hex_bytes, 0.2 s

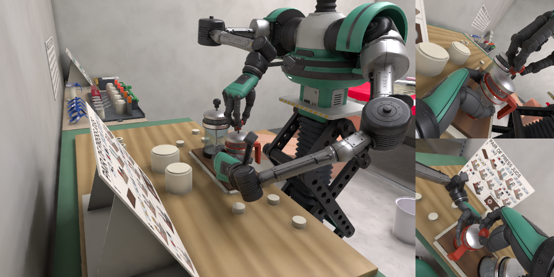R 97 265 821, 0 100 0, -74 0 -67, 16, tips 12 31 123, 24 59 124, 6 65 124, -10 43 56, -22 41 51. L 92 373 818, 45 24 86, 89 0 -46, 63, tips 15 -9 124, 24 -87 125, 6 -87 125, -10 -43 57, -22 -42 52. Base. Camera 466, 0 36 93, 100 -1 0

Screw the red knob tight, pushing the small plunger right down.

7F88018017F87FD82AFE18008008008008008008008008008008008008008008008008008008008008008088037EF8018008008008008008008008008007FB8027F2800800800
